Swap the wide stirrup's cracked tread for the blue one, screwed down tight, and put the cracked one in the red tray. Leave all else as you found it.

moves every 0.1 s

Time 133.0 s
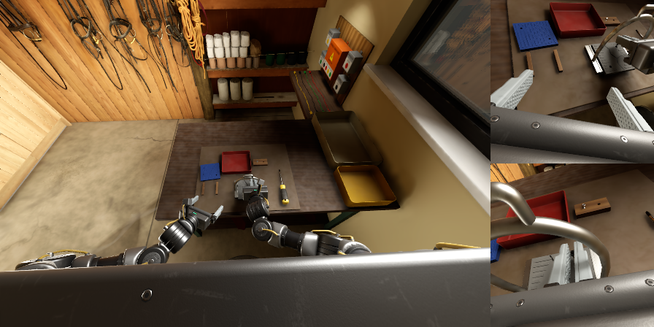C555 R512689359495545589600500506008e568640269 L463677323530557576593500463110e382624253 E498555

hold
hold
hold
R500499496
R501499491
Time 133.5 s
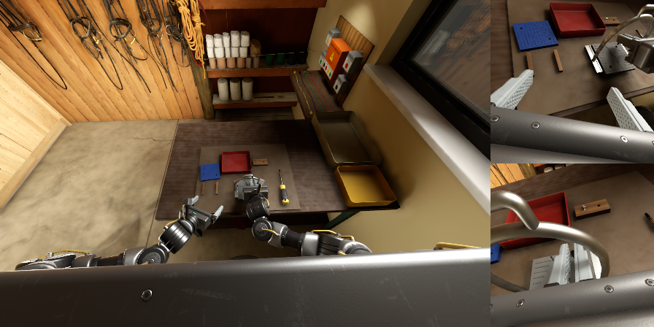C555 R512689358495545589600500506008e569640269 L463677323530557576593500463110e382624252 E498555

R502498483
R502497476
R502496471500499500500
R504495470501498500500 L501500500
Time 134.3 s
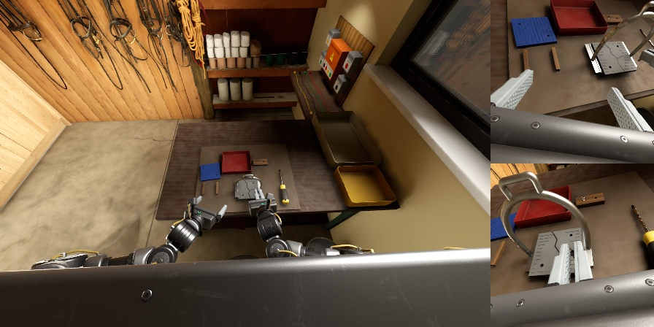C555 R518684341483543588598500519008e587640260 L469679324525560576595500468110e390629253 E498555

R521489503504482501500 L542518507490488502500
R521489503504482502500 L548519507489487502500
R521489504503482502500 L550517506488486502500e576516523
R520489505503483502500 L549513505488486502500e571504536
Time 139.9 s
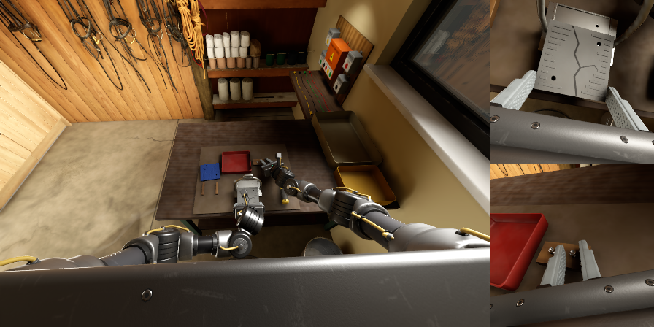C555 R527696394463545581591500542021e581625297 L505691324499582558600499503101e441637272 E498555

R502496496 L481499468500510500500
R506494492500499501500 L472501471501513499500
R509491487 L466502473501516498500
R510491484500499501500 L463503475501518498500
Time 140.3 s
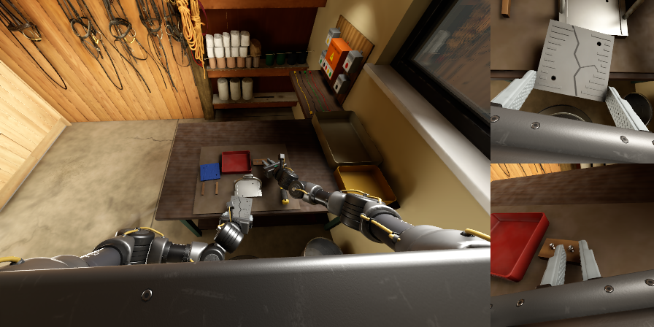C555 R530693390462545581591501542021e589625295 L493692312512581557598498482101e421636271 E498555

R508492483 L464503476501518497500
R504496487500500500500 L464503477501518497500
R499498493500501499500 L464503479500518497500e439476481
R498500497 L466502487500516498500e447473489
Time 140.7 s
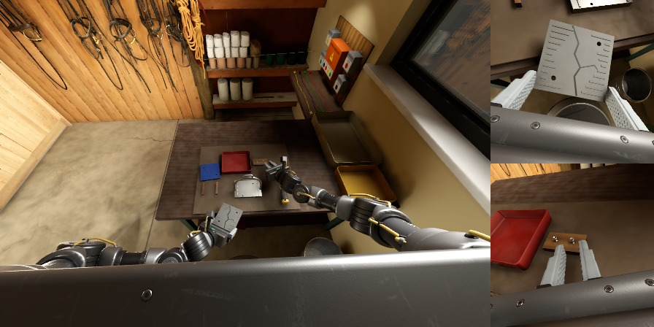C555 R531691385462545581591500542021e595625292 L477693303530580552590495457101e392629262 E498555

R499500499 L469500497499512498500e458473500
L473496514499507499500e469474512
L477493530
L480490542499498501500
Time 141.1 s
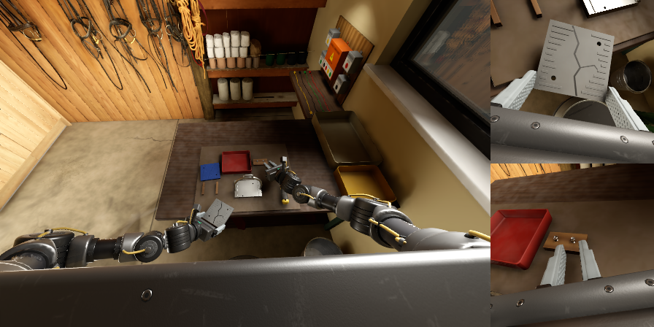C555 R531691385463545581591500542021e595625292 L466691310535580549586493449101e378617265 E498555

L481489548499496501500
L481489550499496501500
L482489548499496501500
L482488549500495501500
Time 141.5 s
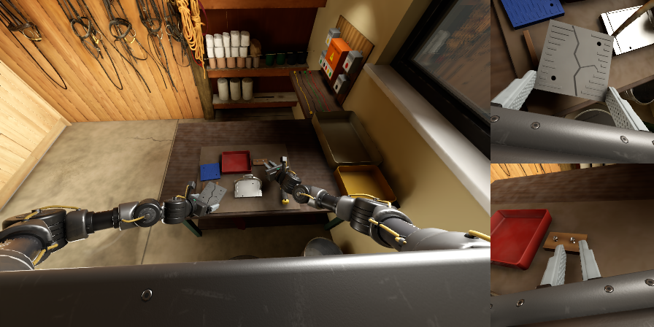C555 R531691385463545581591500542021e596625292 L458686331531581550589494455101e376609276 E498555

L483488549500495500500
L483488549499495501500
L485489547499495501500
L493492544499494501500
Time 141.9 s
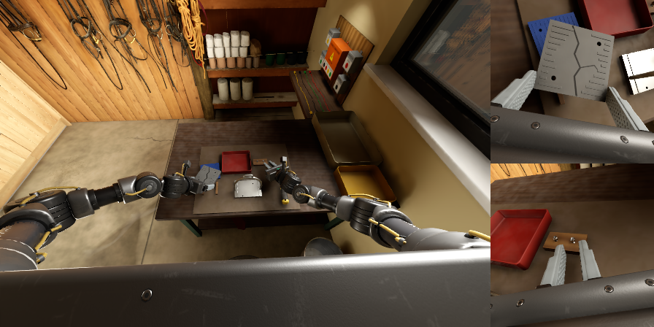C555 R531691385463545581591500542021e595625292 L451682352526582551592494462101e378604285 E498555

L504495539500493501500
L518499534500491502500
L530504530500489502500
L539507528500488502500
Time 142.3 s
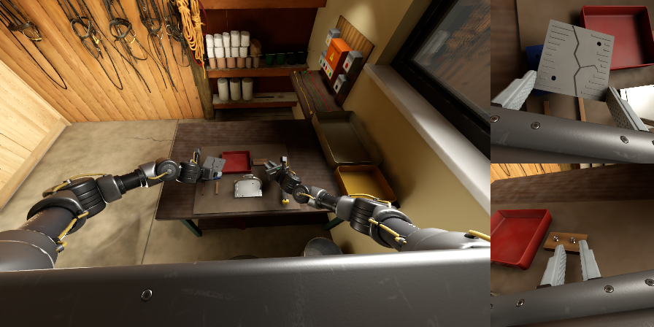C555 R531691385463546581591500542021e596625292 L460683367517583553597496476101e391606296 E498555

L543507527500487502500
L545508525499487502500
L544508525499487502500
L540507523500488502500
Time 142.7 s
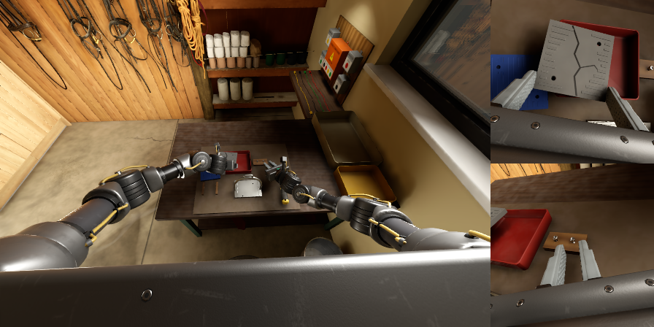C555 R531691385463546581591500542021e595625292 L478686378504584554600498495101e417611305 E498555

L534506519500490502500
L524504514500493501500
L514502508500496500500
L505501504
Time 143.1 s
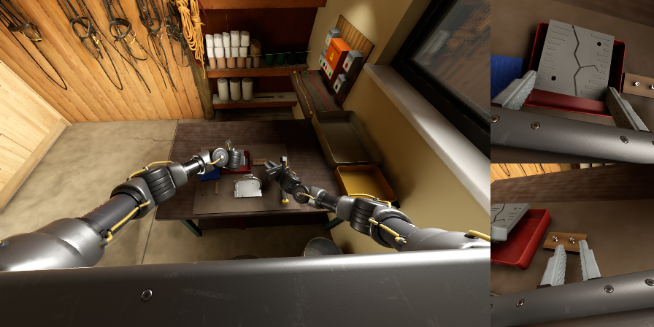C555 R531691385462545581591500542021e595625292 L487688384498584553600500504101e435610309 E498555

L501500501
hold
hold
L500503498501500501500
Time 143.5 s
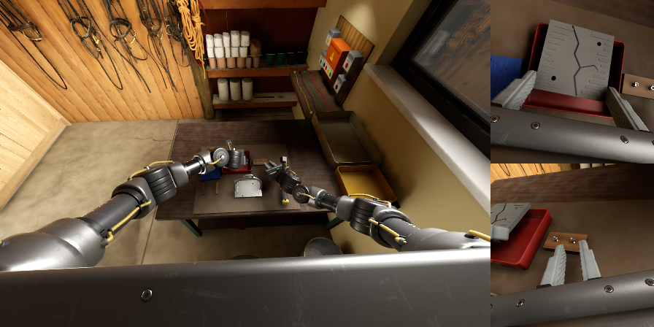C555 R531691385463545581591500542021e595625292 L487688384498584554600500504101e437610309 E498555

L500507498
L499513498502501500500
L499517498
L500517498
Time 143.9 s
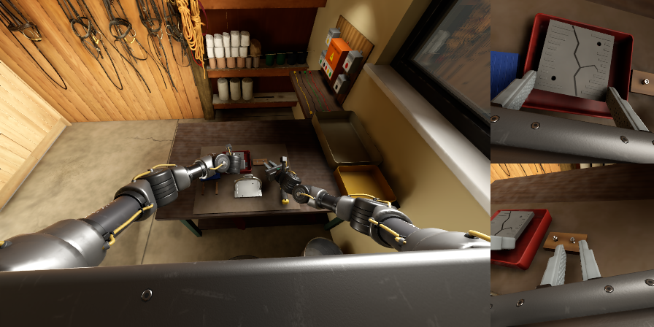C555 R531691385463545581591500542021e595625292 L487694383498583555600500503101e438611308 E498555

L500514500
L500509500
L500505500
hold
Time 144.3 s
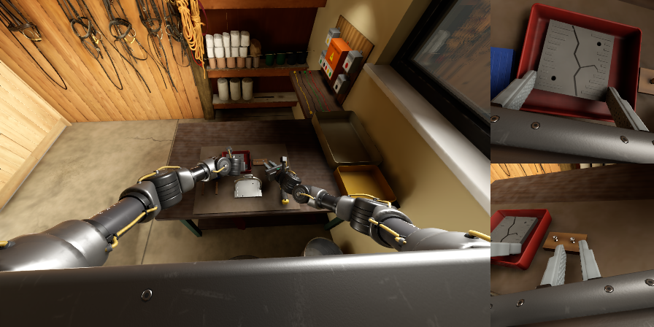C555 R531691385463545581591500542021e595625292 L487698383498583555600500503101e441612307 E498555

hold
hold
L500500500500500500510
L500500500500500500505
hold
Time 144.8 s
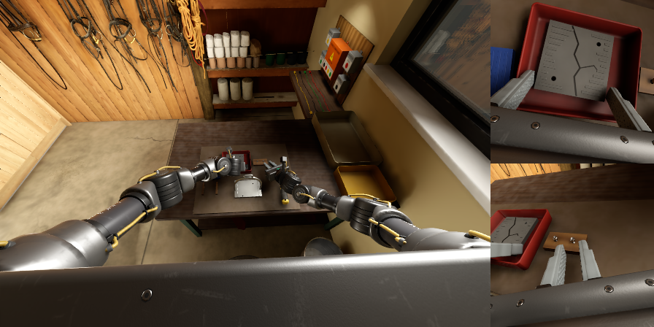C555 R531691385463545581591500542021e595625292 L487698383498583555600500503110e441612307 E498555

hold
L500499499
L500497499
L500493500
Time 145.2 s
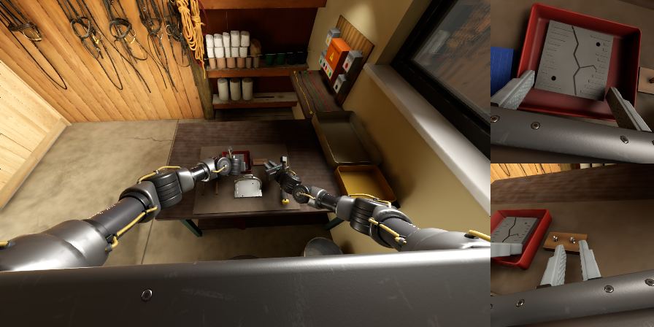C555 R531691385463545581591500542021e595625292 L487698383498583555600500503106e441612307 E498555

L499487500
L497483500500502500500
L494481500501505500500
L489482499502508500500
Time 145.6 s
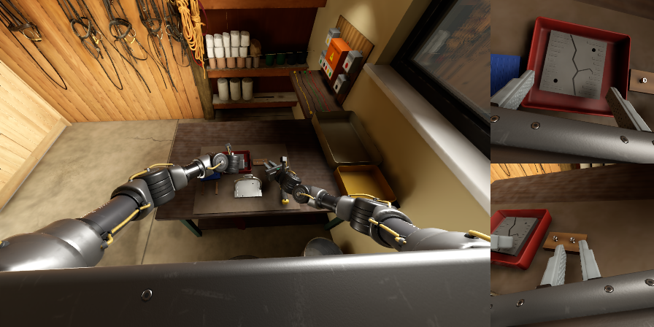C555 R531691385462545581591500542021e595625292 L486691383500583556600500500106e434611308 E498555

L484485497503512500500
L479488496504516499500
L477489496505518499500
L476490496505519499500
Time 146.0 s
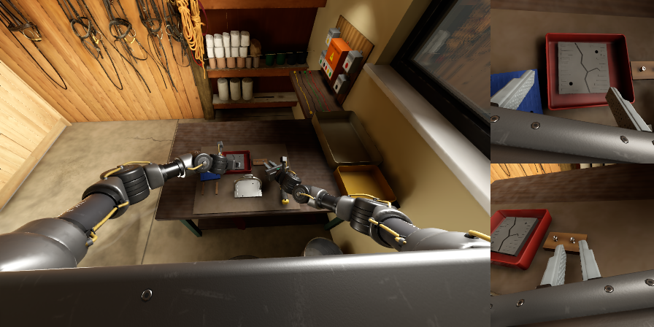C555 R531691385462545581591500542021e595625292 L478685382513579559598500478106e416607308 E498555

L477490496504519498500
L477490496504518498500
L477490496505518498500
L476490496504519497500
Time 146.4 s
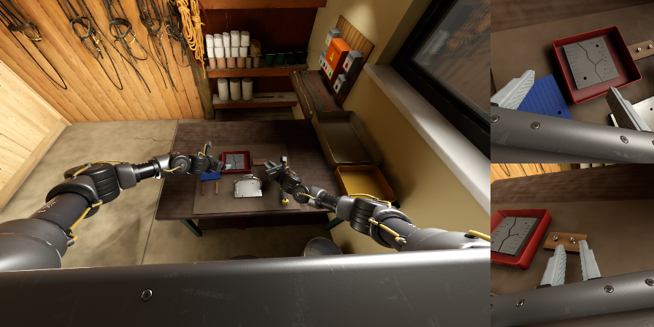C555 R531691385462545581591500542021e595625292 L468681380531575558588501452106e399601305 E498555

L476490496504519497500
L476490496504518497500
L476490496503518496500
L476490496503519496500
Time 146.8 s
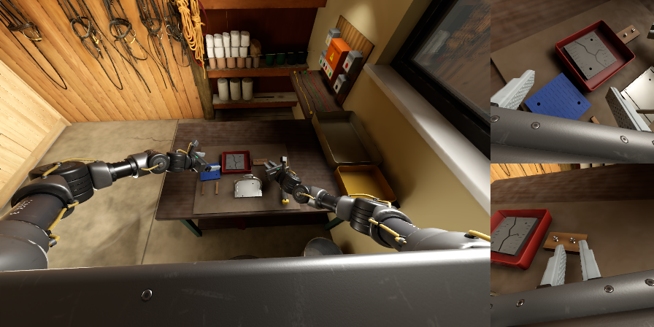C555 R531691385463545581591500542021e595625292 L457676378550570551571500430106e387595302 E498555

L476491495503519496500
L476490496503519496500
L476490495502519496500
L476490496502518495500
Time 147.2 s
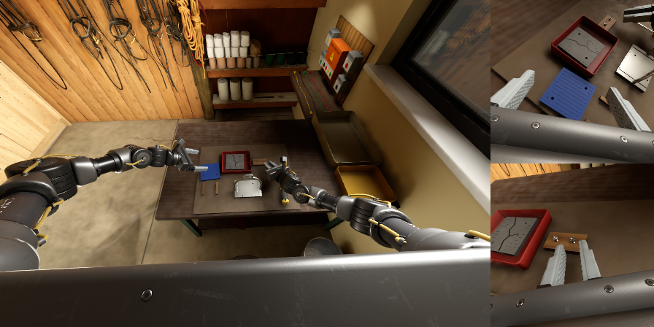C555 R531691385463545581591500542021e595625292 L447672376567565537548500412106e382589301 E498555

L476490495502518495500
L478490496502518496500
L480491496501516496500
L485493497500512497500
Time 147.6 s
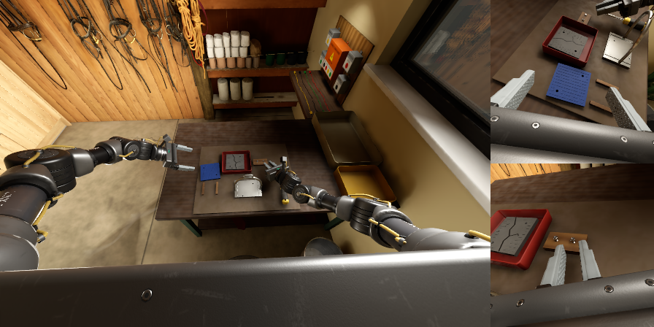C555 R531691385463545581591500542021e595625292 L437668374578559520524501403106e384586305 E498555

L490496498500508498500
L496497499500505498500
hold
L500500499500500500500
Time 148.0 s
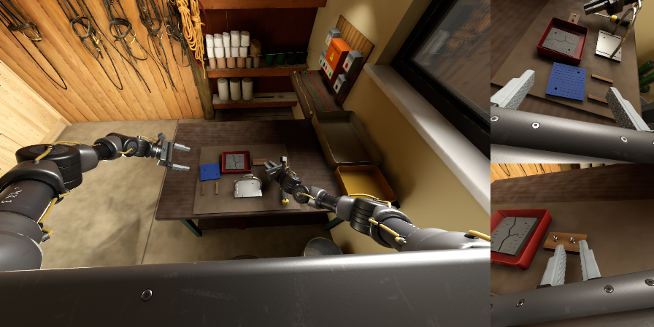C555 R531691385463545581591500542021e595625292 L434667373581557513516500401106e387585308 E498555

hold
hold
hold
L500503500
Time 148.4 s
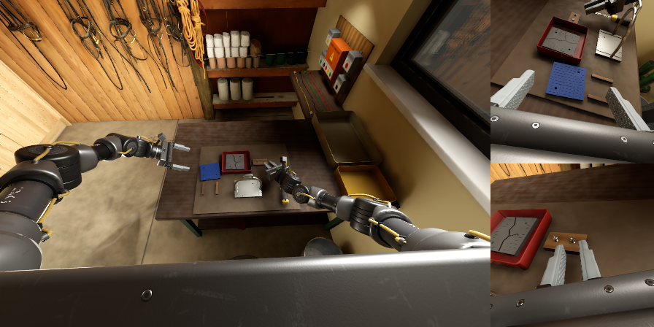C555 R531691385463545581591500542021e595625292 L434667373581557514517500401106e386585307 E498555

R500499500e505503502 L500507500e501507501
Re509507502 L501511500e499511500
Re511510502 L500513500e499513500
Re511511502 L500515500e499515500
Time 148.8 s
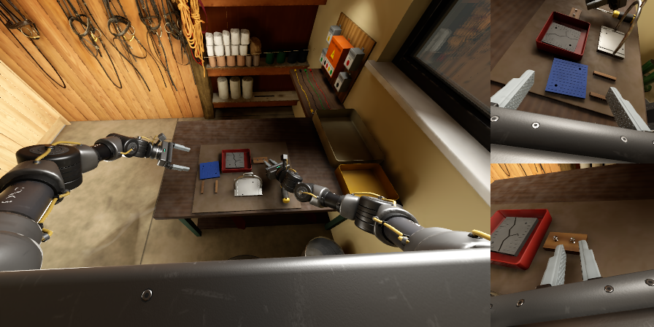C555 R531686385463546581591500542021e598623292 L434667373581557514517500401106e387585307 E498555

Re511512502 L500517500e500517500
Re511513502 L500519500e500519500
Re511513502 L500520500e500520500
Re511513502 L500520500e500520500
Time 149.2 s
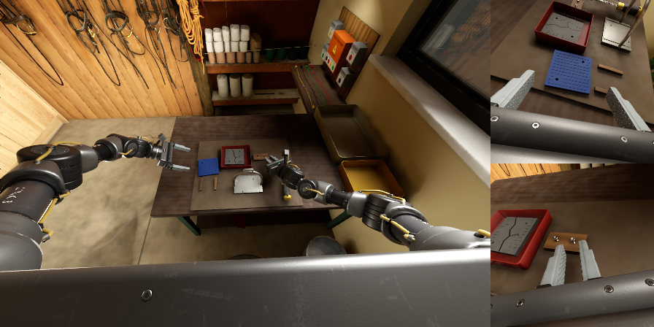C555 R531677385463546581591500542021e603620293 L434668373581557514517500401106e387585307 E498555

Re510513502 L500519500e500520500
Re509513503 L500518500e500519500
Re508512503 L500517500e499517500
R500500500e507511502 L500515500e499515500
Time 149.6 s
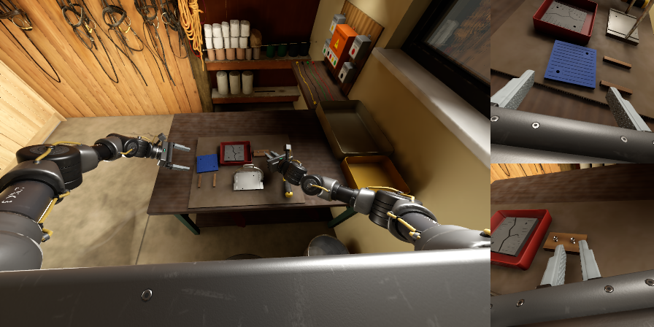C555 R531669385463545581591500542021e607617294 L434667373581557514517500401106e387585307 E498555

Re505509502 L500512500e500512500
Re503506501 L500508500e500509500
L500505500e500505500
Le500502500
